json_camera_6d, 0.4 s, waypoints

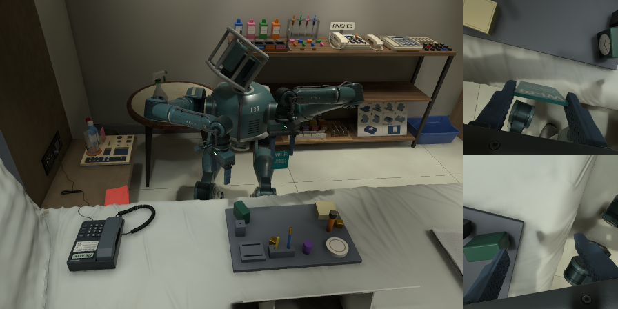R -43 75 1274, -4 81 58, -56 -50 66, 79. L 188 -8 1284, 0 93 37, -99 5 -11, 59. Base. Camera 1547, 4 -81 -59
{"right": {"position": [-0.043, 0.075, 1.274], "rotation": [-0.825, 0.298, -0.481, -0.564, -0.498, 0.658], "gripper": 0.079}, "left": {"position": [0.188, -0.008, 1.284], "rotation": [0.124, 0.364, -0.923, -0.992, 0.047, -0.115], "gripper": 0.059}, "base": [0.000, 0.000, 0.000]}

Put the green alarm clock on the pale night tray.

{"right": {"position": [0.037, 0.173, 1.243], "rotation": [-0.879, 0.249, -0.407, -0.475, -0.528, 0.703], "gripper": 0.079}, "left": {"position": [0.188, -0.008, 1.284], "rotation": [0.124, 0.364, -0.923, -0.992, 0.046, -0.115], "gripper": 0.057}, "base": [0.000, 0.000, 0.000]}
